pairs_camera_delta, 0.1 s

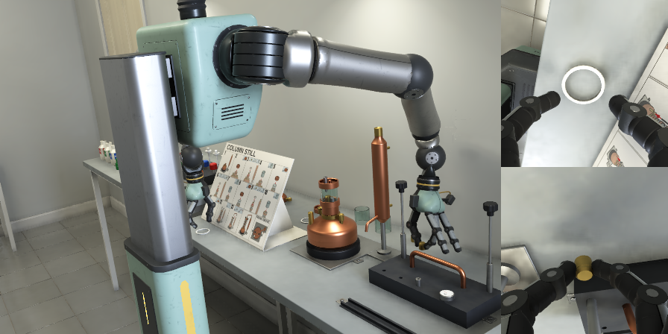R 470 205 1425, -5 99 11, 49 12 -87, 12, tips 0 -16 145, 23 95 135, 0 13 146, -23 95 136. L -171 188 1827, 12 96 25, 70 -27 67, 46, tips 0 33 145, 23 -102 129, 0 -31 147, -23 -103 129. Base. Camera 674, -11 -96 -26

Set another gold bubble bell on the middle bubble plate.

R: position x=-7 y=-53 z=-16 rotation rx=+0.0 ry=+0.9 rz=+0.3 grip=-11 thumb thumb_x=+0 thumb_y=+11 thumb_z=-4 index index_x=+0 index_y=-6 index_z=+4 middle middle_x=+0 middle_y=-16 middle_z=-6 ring ring_x=+0 ring_y=-7 ring_z=+4 | L: position x=+0 y=+0 z=+0 grip=+1 thumb thumb_x=+0 thumb_y=+0 thumb_z=+0 index index_x=+0 index_y=+0 index_z=+0 middle middle_x=+0 middle_y=+0 middle_z=+0 ring ring_x=+0 ring_y=+0 ring_z=+0 | base forward=+0 left=+0 turn_left=+0.0
